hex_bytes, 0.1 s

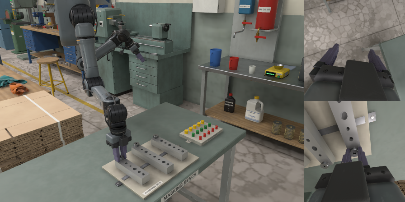R -147 644 909, 0 100 1, -76 0 -66, 24. L -88 441 1845, 54 83 16, 28 0 -96, 94. Base. Camera 1526, -1 39 92, 100 2 0

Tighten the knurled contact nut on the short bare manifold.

7FD7FA8007F3816ABDFFF800800800800800800000800800800
